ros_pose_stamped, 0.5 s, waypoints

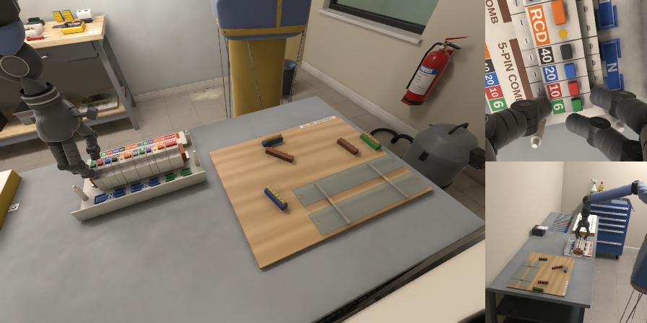R 763 -535 934, 3 1 -100, 100 8 3, 25, tips 0 -26 175, 15 33 178, -15 11 173. Base. Camera 1186 -134 1337, -70 1 -71, 5 100 -3
pose: {position: {x: 0.7631, y: -0.5349, z: 0.9338}, orientation: {x: 0.677, y: 0.736, z: 0.011, w: 0.007}}
gripper: {position: 0.0253}
thumb: {thumb_x: 0.0000, thumb_y: -0.0260, thumb_z: 0.1749}
index: {index_x: 0.0152, index_y: 0.0330, index_z: 0.1780}
middle: {middle_x: -0.0152, middle_y: 0.0106, middle_z: 0.1727}
base: {forward: 0.0000, left: 0.0000, turn_left: 0.000}

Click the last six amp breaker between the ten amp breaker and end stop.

pose: {position: {x: 0.7651, y: -0.5350, z: 0.9338}, orientation: {x: 0.677, y: 0.736, z: 0.013, w: 0.009}}
gripper: {position: 0.0286}
thumb: {thumb_x: 0.0000, thumb_y: -0.0285, thumb_z: 0.1751}
index: {index_x: 0.0152, index_y: 0.0352, index_z: 0.1783}
middle: {middle_x: -0.0152, middle_y: 0.0129, middle_z: 0.1727}
base: {forward: 0.0000, left: 0.0002, turn_left: 0.000}
